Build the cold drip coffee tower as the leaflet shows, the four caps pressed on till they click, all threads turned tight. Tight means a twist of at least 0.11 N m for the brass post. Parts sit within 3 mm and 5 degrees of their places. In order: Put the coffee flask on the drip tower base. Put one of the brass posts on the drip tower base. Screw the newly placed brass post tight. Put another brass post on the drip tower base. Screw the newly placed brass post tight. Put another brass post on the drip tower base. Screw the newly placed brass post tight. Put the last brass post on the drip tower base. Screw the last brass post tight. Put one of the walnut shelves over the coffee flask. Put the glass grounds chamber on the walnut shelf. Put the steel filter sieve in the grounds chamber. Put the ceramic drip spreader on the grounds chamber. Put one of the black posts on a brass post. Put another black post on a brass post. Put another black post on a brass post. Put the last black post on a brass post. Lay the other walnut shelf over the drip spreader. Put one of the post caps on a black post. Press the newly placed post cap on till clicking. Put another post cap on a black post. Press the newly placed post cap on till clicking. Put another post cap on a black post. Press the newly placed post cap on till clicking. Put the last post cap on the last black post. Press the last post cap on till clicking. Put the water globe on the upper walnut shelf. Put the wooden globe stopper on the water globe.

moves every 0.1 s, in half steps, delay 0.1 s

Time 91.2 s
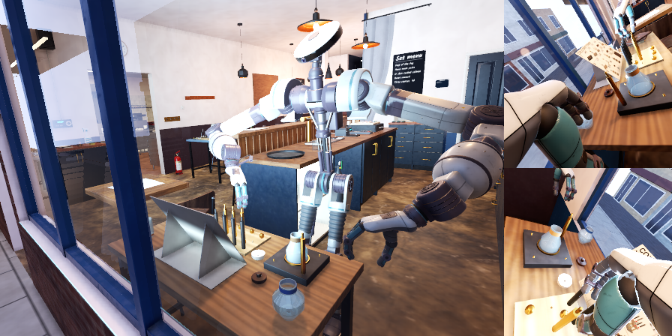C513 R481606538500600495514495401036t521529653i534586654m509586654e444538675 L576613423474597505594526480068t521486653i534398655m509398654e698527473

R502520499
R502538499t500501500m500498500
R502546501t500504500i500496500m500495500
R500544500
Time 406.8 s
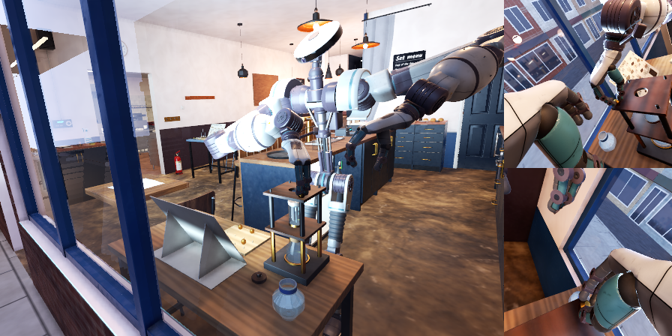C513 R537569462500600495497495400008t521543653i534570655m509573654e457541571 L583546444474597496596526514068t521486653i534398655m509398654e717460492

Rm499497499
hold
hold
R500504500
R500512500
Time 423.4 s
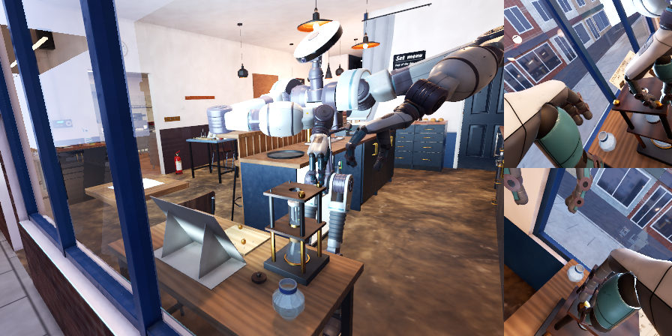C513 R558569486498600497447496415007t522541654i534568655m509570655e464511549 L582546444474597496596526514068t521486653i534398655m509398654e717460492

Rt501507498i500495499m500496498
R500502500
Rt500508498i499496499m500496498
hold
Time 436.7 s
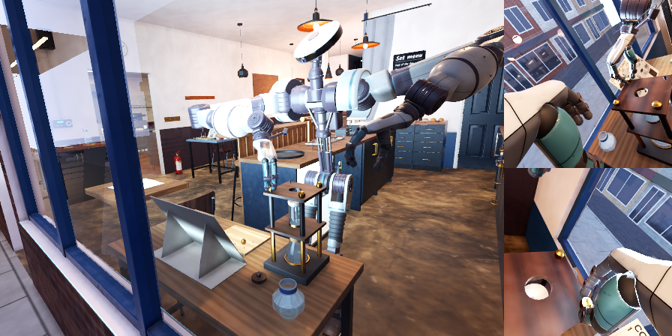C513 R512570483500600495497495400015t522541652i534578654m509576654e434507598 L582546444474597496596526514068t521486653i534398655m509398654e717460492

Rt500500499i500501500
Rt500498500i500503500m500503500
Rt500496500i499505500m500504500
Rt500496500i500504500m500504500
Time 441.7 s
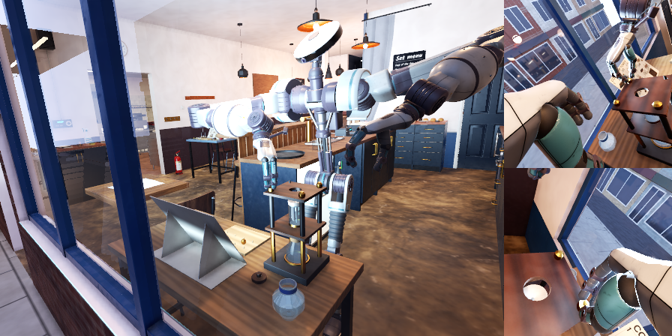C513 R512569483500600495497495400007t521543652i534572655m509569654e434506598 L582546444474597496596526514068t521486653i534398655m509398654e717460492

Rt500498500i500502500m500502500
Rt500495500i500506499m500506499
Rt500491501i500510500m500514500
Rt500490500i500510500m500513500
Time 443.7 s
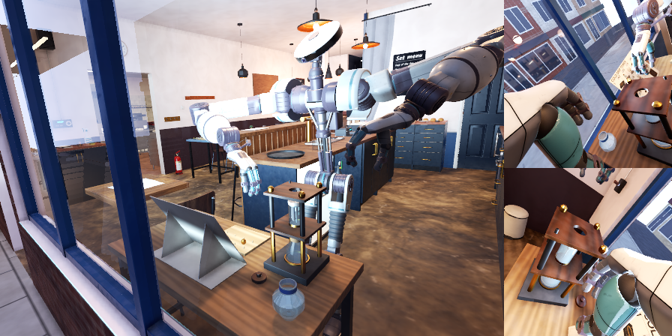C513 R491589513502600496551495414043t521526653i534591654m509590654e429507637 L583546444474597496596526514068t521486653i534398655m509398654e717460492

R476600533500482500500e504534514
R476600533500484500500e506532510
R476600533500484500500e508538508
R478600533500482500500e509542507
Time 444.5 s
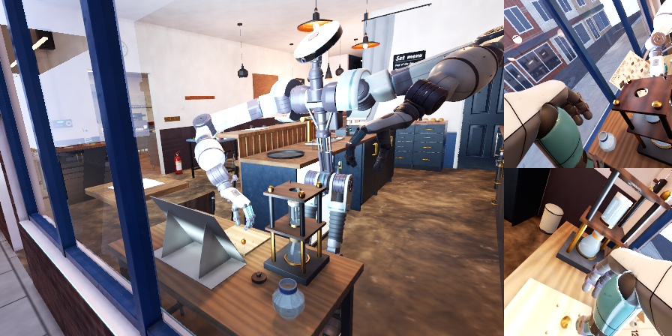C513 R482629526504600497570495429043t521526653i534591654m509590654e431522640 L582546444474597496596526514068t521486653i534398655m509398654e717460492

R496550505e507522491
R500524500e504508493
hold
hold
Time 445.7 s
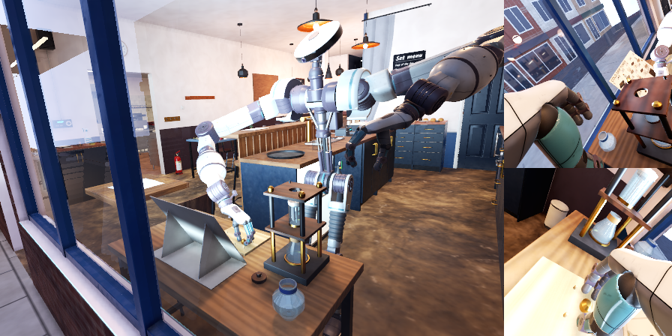C513 R482647527504600497571495430034t521531653i534586654m509585654e435533637 L582546444474597496596526514068t521486653i534398655m509398654e717460492

Rt501512497i499496499m500495498
Rt502518495i499492498m500492497
Rt502519494i499491498m500491497
Rt501514496i500493499m500493498
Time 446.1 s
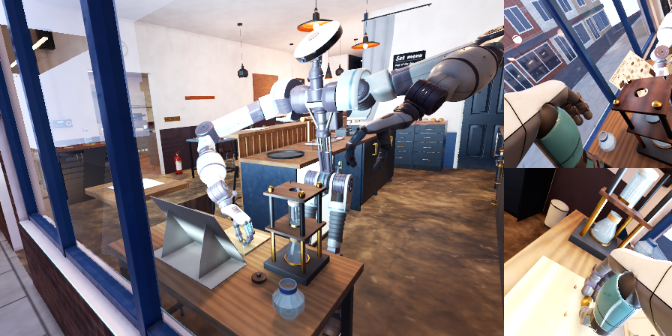C513 R482647527504600497571495430015t523544650i533581653m509580652e435534637 L582546444474597496596526514068t521486653i534398655m509398654e717460492

Ri500493499m499493499
Ri499492498m499493498
Rt500512496i499491498m500492498
Rt501513496
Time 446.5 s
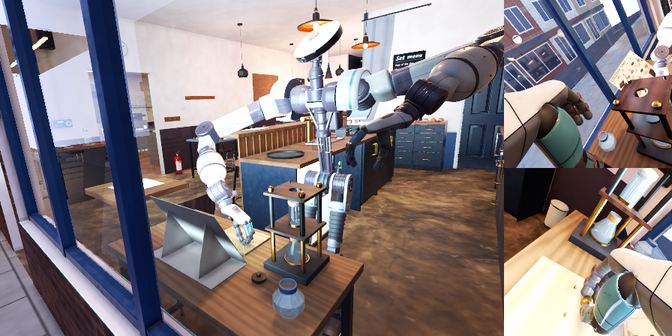C513 R482647527504600497571495430012t523546650i533580653m508577652e435533637 L583546444474597496596526514068t521486653i534398655m509398654e717460492

Rt501514496m500493498
Ri499491498m500492498
Rt501515495
Rt501516494i498490497m500492497
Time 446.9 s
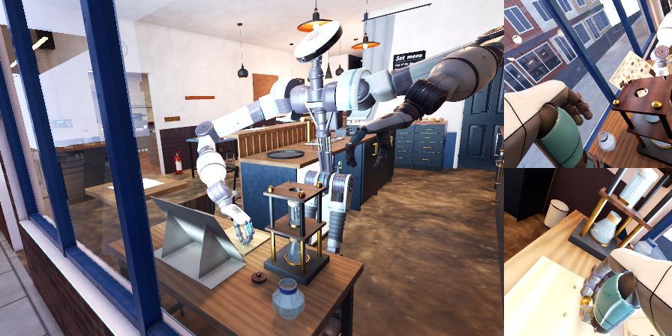C513 R482647527504600497571495430012t523545651i534579654m509577653e435533637 L582546444474597496596526514068t521486653i534398655m509398654e717460492

hold
hold
R507474498500498500500
R514444496e487466501
R522418489500498500500e484452498
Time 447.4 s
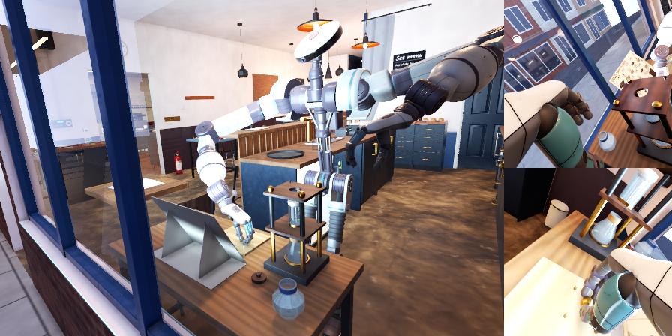C513 R482645527504600497571495430012t523545651i533579654m509577653e435533638 L582546444474597496596526514068t521486653i534398655m509398654e717460492

R532408488500496500500e487452496
R535400485500494500500e487454496
R535400485e490456493
R535402487502496499500e490458491
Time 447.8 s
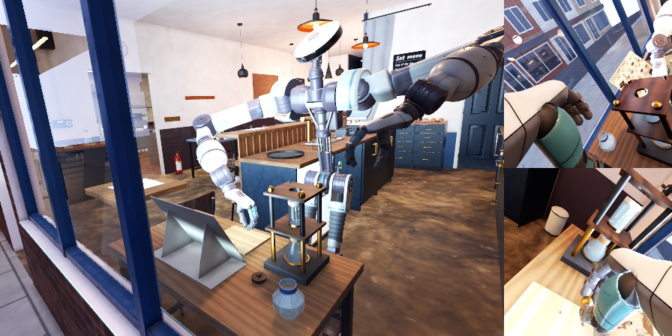C513 R488625525503600496573495432012t523545651i533579654m509577653e431522637 L583546444474597496596526514068t521486653i534398655m509398654e717460492

R533398484501496498500e491456489
R537402487501494498500e493460488
R535402485500494500500e494460486
R535400485500496500500e495458482
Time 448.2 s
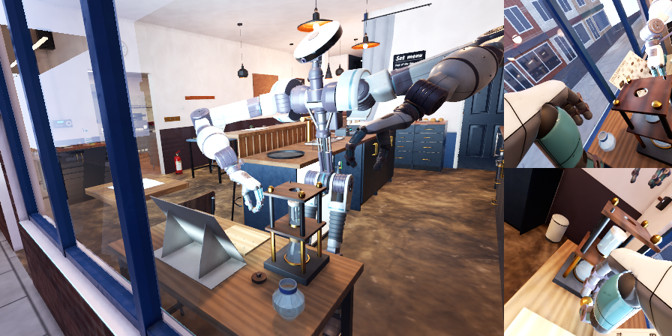C513 R496604522504600497576495435012t523545651i533579654m509577653e429513636 L582546444474597496596526514068t521486653i534398655m509398654e717460492

R537402485502496499500e496460478
R542404483501494498500e498460470
R551410479501494498500e499460460
R563422474500492500500
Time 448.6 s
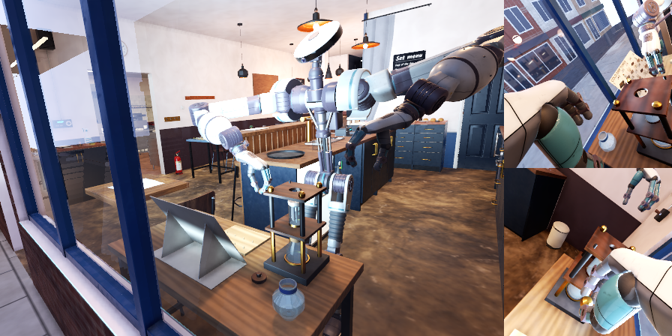C513 R504582518504600497578495437012t523545651i533579654m509577653e428503631 L582546444474597496596526514068t521486653i534398655m509398654e717460492

R575430471500490500500
R582444467501490498500
R584456465501490498500e514476413
R573472470500490500500e516478421
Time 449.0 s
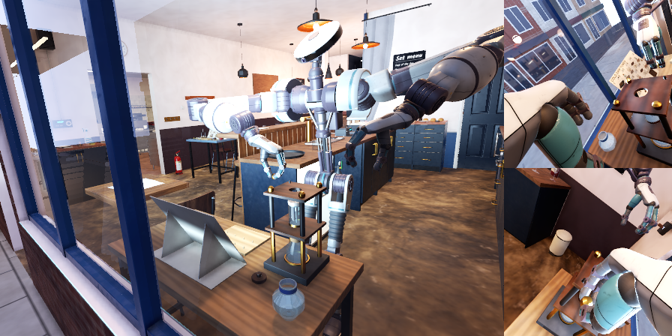C513 R520567512504600497582495443012t523545651i533579654m509577653e429497617 L582546444475597496596526514068t521486653i534398655m509398654e717460492

R556488478500492500500m499491497
R530508488
R509520496
R499514502
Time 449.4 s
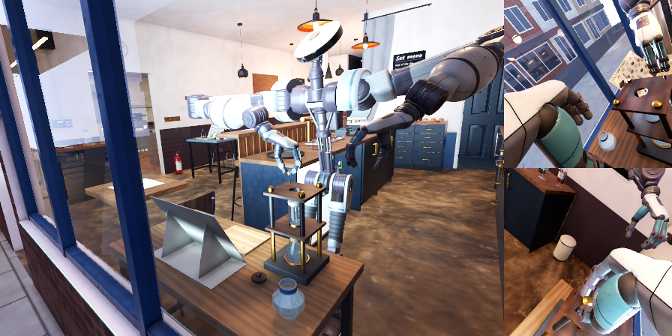C513 R532564507504600498585496447011t523545651i533579654m508576653e432495603 L583546444474597496596526514068t521486653i534398655m509398654e717460492

hold
hold
hold
R501502498
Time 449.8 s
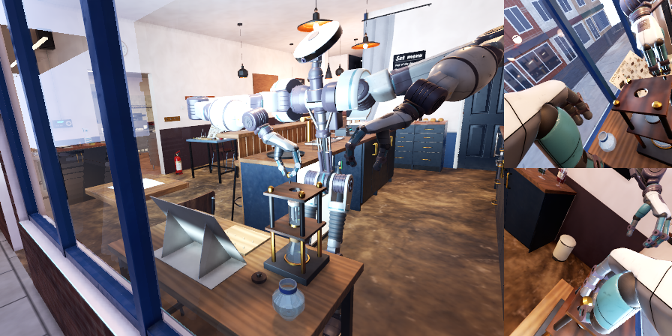C513 R532566507504600498585495447011t523545651i533579654m508576653e432496603 L582546444474597496596526514068t521486653i534398655m509398654e717460492

hold
hold
R498502499
hold
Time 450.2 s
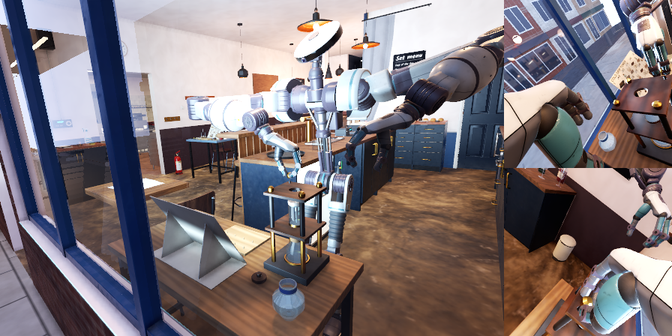C513 R532566507504600498585495447011t523545651i533579654m508576653e432496603 L582546444474597496596526514068t521486653i534398655m509398654e717460492

hold
hold
R500502500
R500506500
R500510500
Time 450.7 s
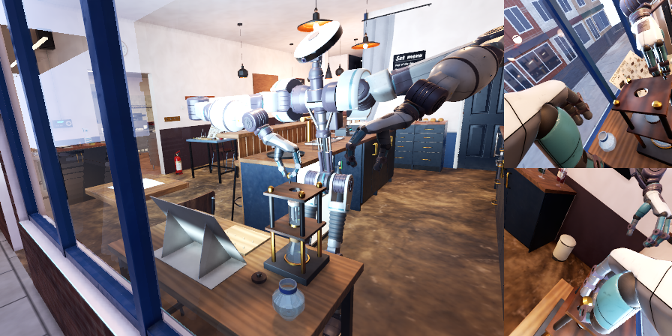C513 R532567507504600498585495447011t523545651i533579654m508576653e432497603 L582546444474597496596526514068t521486653i534398655m509398654e717460492

R500510500
R500508500
R500506500
R500508500
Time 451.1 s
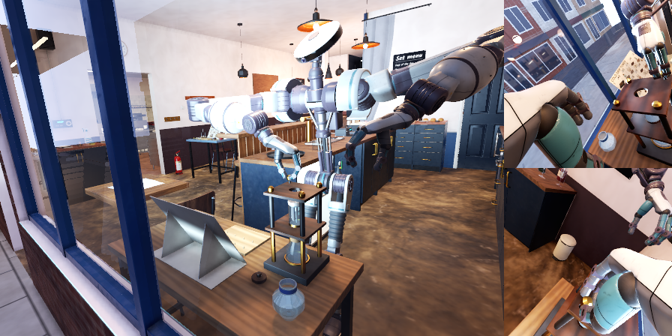C513 R532569507504600498585495447011t523545651i533579654m508576653e432498603 L582546444474597496596526514068t521486653i534398655m509398654e717460492

R500508500
hold
hold
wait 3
R501498502
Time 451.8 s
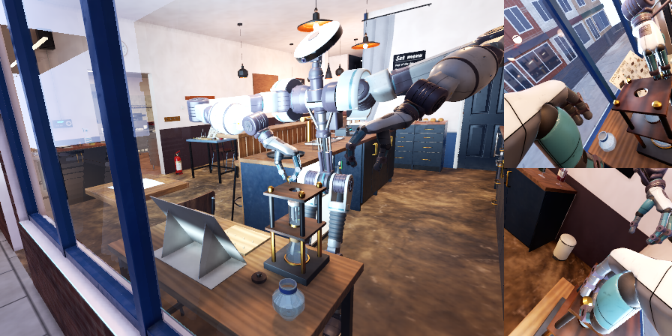C513 R532570507504600498585495447011t523545651i533579654m508576653e432499603 L582546444474597496596526514068t521486653i534398655m509398654e717460492

hold
hold
hold
R500492500
R500484500
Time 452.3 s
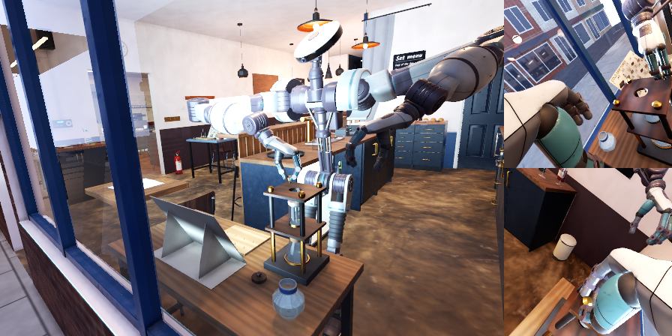C513 R532569507504600498585495447011t523545651i533579654m508576653e432499603 L582546444474597496596526514068t521486653i534398655m509398654e717460492

R500486500
hold
hold
hold
R498504499
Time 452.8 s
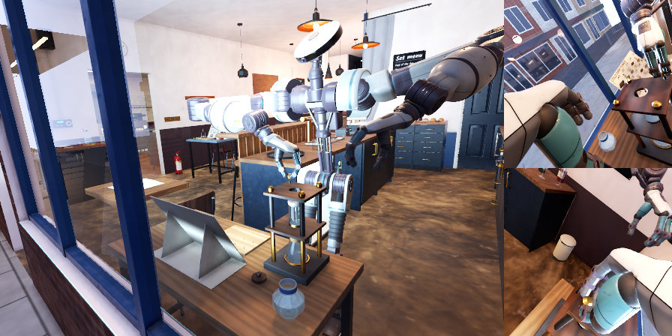C513 R532567507504600498585495447011t523545651i533579654m508576653e432498604 L582546444474597496596526514068t521486653i534398655m509398654e717460492

R496506499e500496500
R498508499
R500506500
R501508502
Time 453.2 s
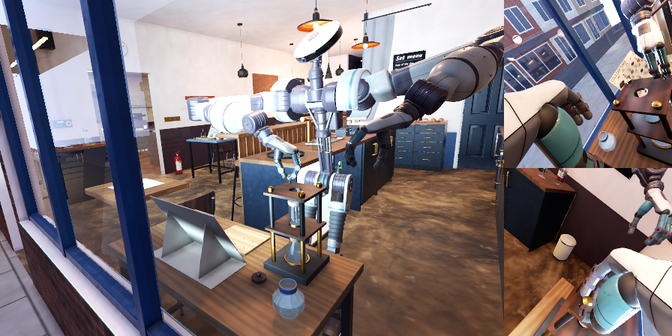C513 R532568507504600498585495447011t523545651i533579654m508576653e432497603 L582546444474597496596526514068t521486653i534398655m509398654e717460492

R500508500
hold
hold
hold
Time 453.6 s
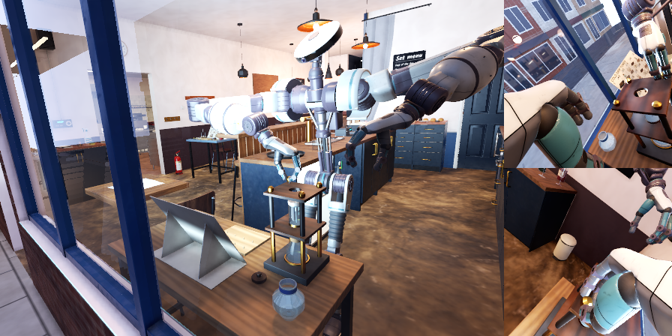C513 R532570507504600498585495447011t523545651i533579654m508576653e432498603 L582546444474597496596526514068t521486653i534398655m509398654e717460492

Rt500508498i499495499m500495498
Rt500501500i500499500m500499500
Rt500499500i500501500m500501500
hold
Rt500500499i500501500m500501500
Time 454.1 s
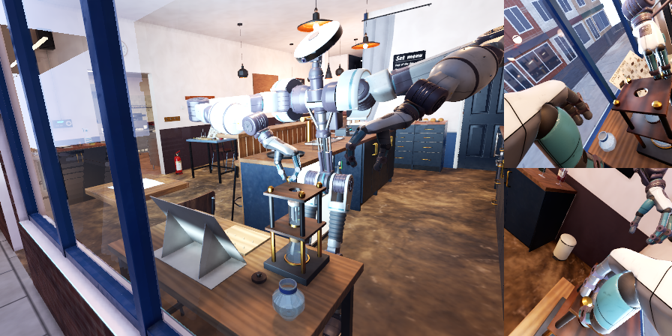C513 R532570507504600498585495447014t523543652i533580654m508577654e432498603 L582546444474597496596526514068t521486653i534398655m509398654e717460492

Ri500501500m500501500
Rt500497500i500503500m500503500
Ri500504500m500504500
Rt500496501i500503500
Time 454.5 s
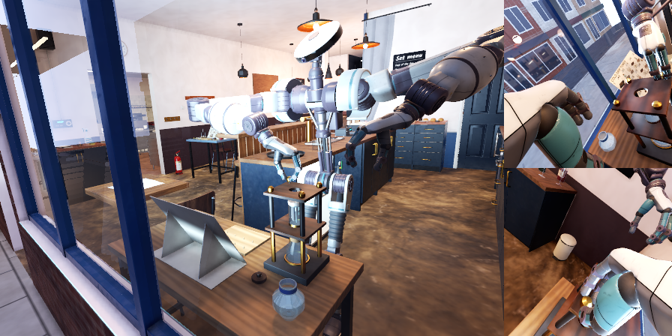C513 R532570507504600498585495447017t522542651i533582654m508579654e432498603 L582546444474597496596526514068t521486653i534398655m509398654e717460492

Rt500495501i500501500
Rt499494501i500499500m501501500
Rt499495501m501501500
hold
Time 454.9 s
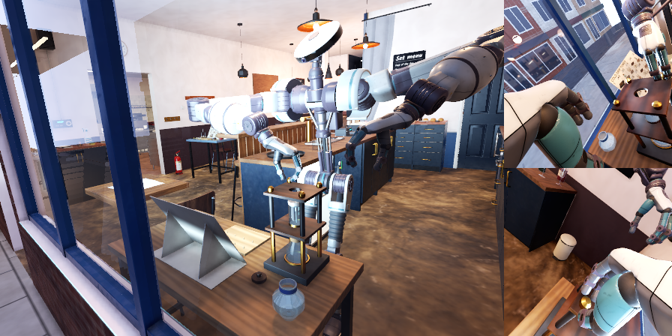C513 R532570507504600498585495447027t522536652i533584654m509582654e432498603 L582546444474597496596526514068t521486653i534398655m509398654e717460492

hold
R500498500t500499500
R500494500
R500492500
hold
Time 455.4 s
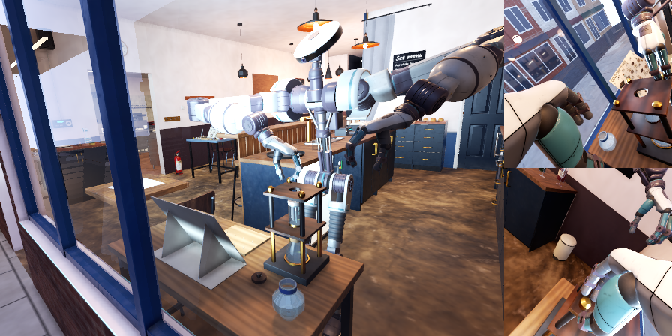C513 R532569507504600498585495447029t522533653i533583654m509583654e432498603 L582546444474597496596526514068t521486653i534398655m509398654e717460492

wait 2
Rt500503500i500498500m500498500
Rt500504500i500497500m500496500
Ri500496500
Rt500503500i500497500m500496500
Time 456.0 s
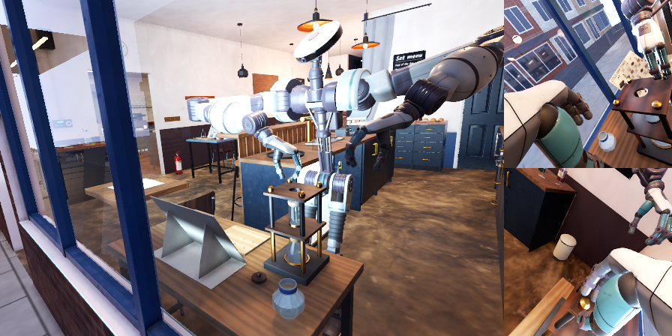C513 R532569507504600498585495447025t522535653i533582654m509581654e432498604 L582546444474597496596526514068t521486653i534398655m509398654e717460492

Rt500503500i500496500m500496500
Rt500503500i500496500m500496500
Rt500503500i500496500m500496500
Rt500503500i500496500m500496500
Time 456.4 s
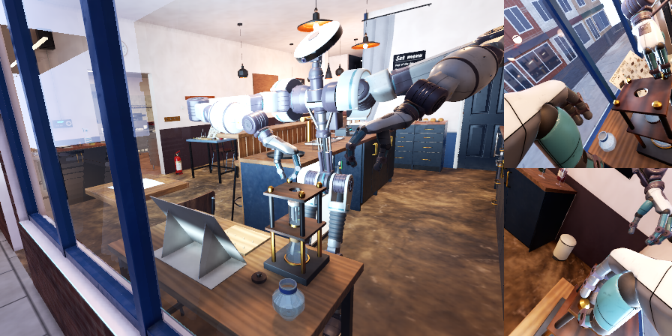C513 R532569507504600498585495447017t522539653i533577654m509576654e432498604 L582546444474597496596526514068t521486653i534398655m509398654e717460492

Rt499503500i500496500m500496500
Rt499503500i500496500m500496500
Rt500503500i500496500m500495500
Rt500504500i500501500m500498500
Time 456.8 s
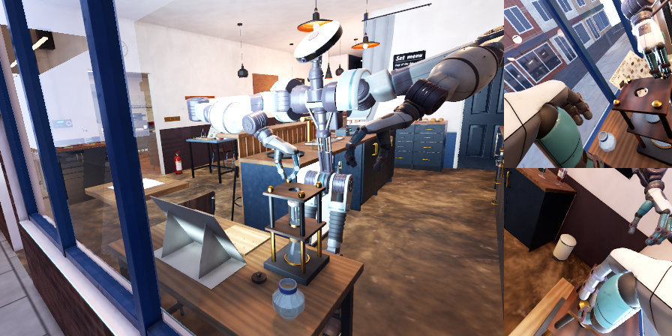C513 R532569507504600498585495447009t521543653i534572654m509572654e432498604 L582546444474597496596526514068t521486653i534398655m509398654e717460492

Rt500503499i500499499m500498499
Rt501514495i499494497m499493496
Rt502519493i498490497m499490495
Rt502517494
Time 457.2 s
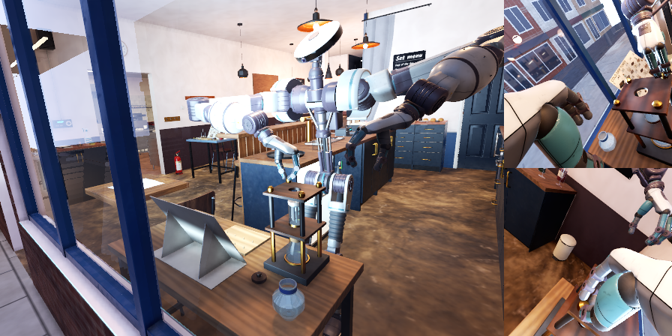C513 R532569507504600498585495447004t522546652i534571654m509571655e432498603 L582546444474597496596526514068t521486653i534398655m509398654e717460492

Rm499489495
Rt501515495i499492497m499488494
hold
Rm499488494
Rt501518493i498491497m499486493
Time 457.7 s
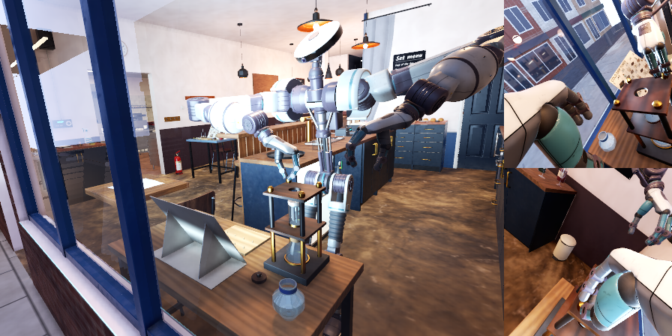C513 R532568507504600498585495447001t522548652i534569654m509571655e432498604 L583546444474597496596526514068t521486653i534398655m509398654e717460492

Rt502521492i498490496m499485492
R500504500t502523491i497489496m499484492
R500512500i497488496m498483491
R499520502m498483491
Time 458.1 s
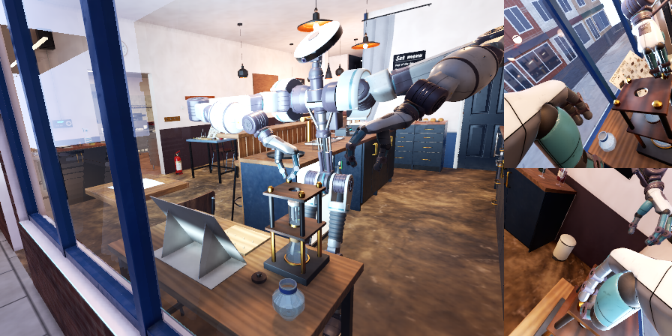C513 R532569507504600497585495447001t522549652i534569654m509571655e432498604 L583546444474597496596526514068t521486653i534398655m509398654e717460492

R498528501
R498530501t503524490i498488495m500485493
hold
R496524501
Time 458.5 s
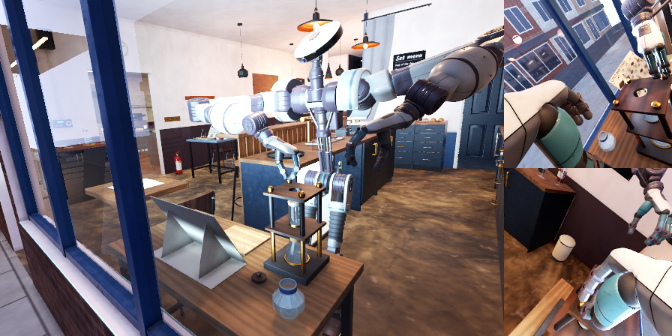C513 R532569507505600496585494447000t521549651i534568654m508570655e432499604 L583546444474597496596526514068t521486653i534398655m509398654e717460492

R496514501
R498506501t501512496i498494498m500492497
R498500501t500499500i499500500m500500499
R498498501i500501500m500501500
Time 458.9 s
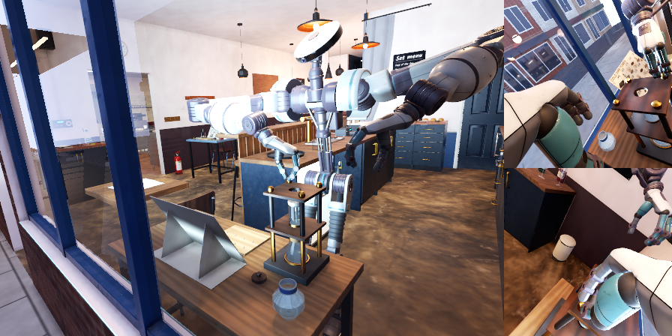C513 R532569507505600497585495447000t521549652i534569654m508570656e432499604 L582546444474597496596526514068t521486653i534398655m509398654e717460492

R500498500t500499500
Rt500499500i500501500m500501500
hold
Rt500495500i500505500m500506499
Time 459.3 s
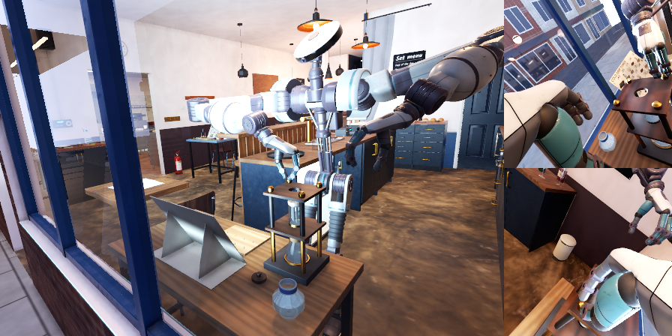C513 R532568507504600498585495447003t521548652i534571654m508572656e432498604 L582546444474597496596526514068t521486653i534398655m509398654e717460492

Rt500490501i500510500m500511499
Rt500486501i500514499m501515498
Rt500489501i500511500m501509500
Ri500505500m501503500
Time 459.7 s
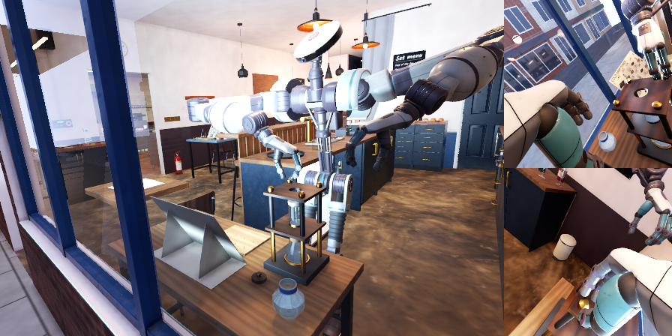C513 R532568507504600498585495447030t521534653i534584654m508586654e432498604 L582546444474597496596526514068t521486653i534398655m509398654e717460492

hold
Rt500498500
R496490501500502500500m500499500e498488506 L491512495t500503500i500497500m500497500
R487468503498506499500e495476519 L474530489501502498500t500506500i500494500m500494500
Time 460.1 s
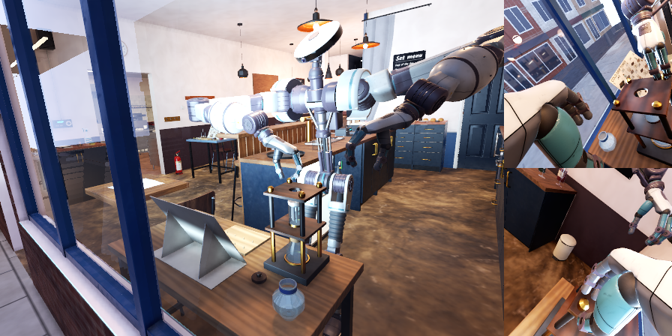C513 R532568507504600498585495447033t521532653i534585654m509586654e432498604 L582546444474597496596526514068t521486653i534398655m509398654e717460492

R467458505497516497500e488476544 L459546482501504496500e473556447
R443468509496528493500e484486574 L450554480502504494500e476596444
R430474512494534492500 L446554479500504494500e481632447
R430474512493534494500 L451546480497502495500e484658462
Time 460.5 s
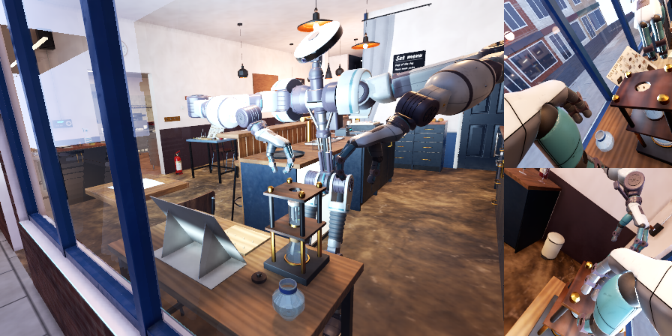C513 R523561508506600494575491435033t521531653i534585654m509585654e430494613 L573556440477597498597523511079t521492653i534392655m509392654e712473482

R438478514495532495500 L459544482499502496500e482666476
R441480511495530496500 L462540481499502496500
R435480511493532496500 L458550480499502496500
R422476512491538495500 L444558476499504496500
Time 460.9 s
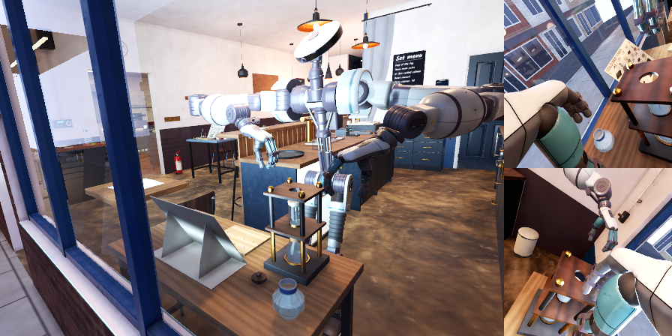C513 R509556511508599488557485419033t521531653i534585654m509585654e428492631 L564566436481598499598519509079t521492653i534392655m509392654e707507476

R411470515491544495500 L434566475498504493500
R408470518489546495500 L428570476498504491500
R414472518488544497500e511502582 L428572474498506491500
R434478513492534498500 L429574472498506493500
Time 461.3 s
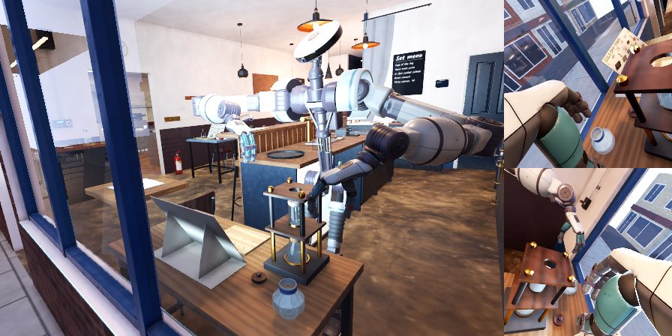C513 R490549514506597478527477407033t521531653i534585654m509585654e429493651 L550581431485599500599515506079t521492653i534392655m509392654e692535472

R459486507496522499500 L429574472498506493500e406578488
R481494501 L429574470498506493500
L429574470498504493500
L429576472498504493500
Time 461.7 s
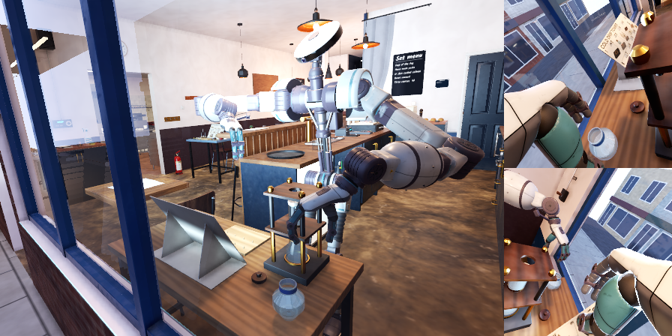C513 R482546515504597475514474404033t521531653i534585654m509585654e431493660 L535598425491600500600509502079t521492653i534392655m509392654e671552469

L429574472498506493500
L433570473498506493500
L439562475498504493500
L453548481
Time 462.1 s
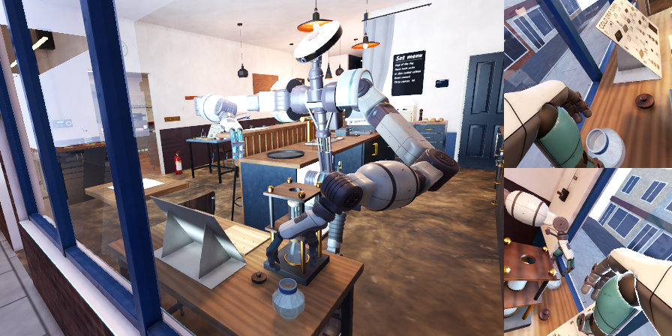C513 R482546515504597475514474404033t521531653i534585654m509585654e430493659 L520614419497600501600503498079t521492653i534392655m509392654e650561467

L470530488499502498500
L490514493498502499500
hold
hold
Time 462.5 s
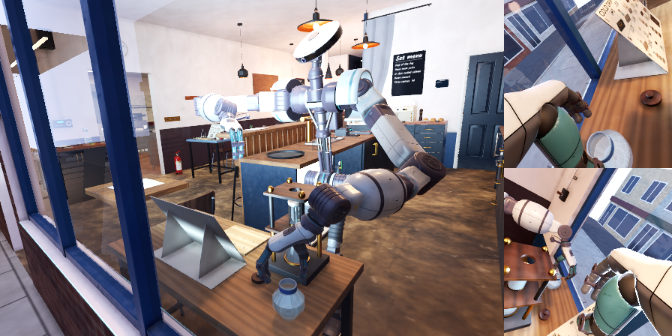C513 R482546515504597475514474404033t521531653i534585654m509585654e430493659 L515620417498600501600502497079t521492653i534392655m509392654e640563467

hold
L505520504
L511538505t500497500i500502500m500502500
L511546505t500494500i500505500m500505500
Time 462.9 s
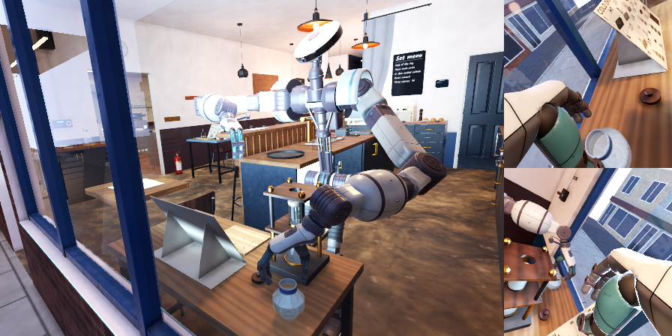C513 R482547515504597475514474404033t521531653i534585654m509585654e430493659 L516624418498600500600502497078t521491653i534392655m509392654e641565468

L504538501i500505500
R500500500 L500522500t500496500i500505500m500505500
Lt500497500i500502500m500502500
Lt500490499i500505500m500505499
